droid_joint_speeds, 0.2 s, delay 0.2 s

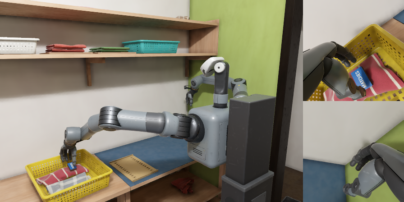R joints 99 77 -97 62 -88 60 -148, 701 -419 275, 0 0 -100, 91 -42 0, 45, tips 17 16 124, 26 78 124, 6 78 125, -15 78 121. L joints 81 88 -108 80 101 -26 15, 623 567 82, -1 0 -100, -99 -13 1, 64, tips 17 -6 124, 27 -87 125, 6 -87 124, -16 -87 121. Torso joints 607. Base. Camera -602 804 663, 82 -53 -20, -55 -84 -2

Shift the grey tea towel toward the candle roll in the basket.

[0.00, 0.00, 0.00, 0.01, 0.00, 0.00, 0.01, 0.53, 0.000, 0.000, 0.000, 0.000, 0.000, 0.000, 0.000, 0.000, 0.000, 0.000, 0.000, 0.000, 0.01, 0.02, 0.00, 0.02, -0.01, -0.01, 0.00, 0.33, 0.000, 0.000, 0.000, 0.000, 0.000, 0.000, 0.000, 0.000, 0.000, 0.000, 0.000, 0.000, 0.000, 0.000, 0.000, 0.00]
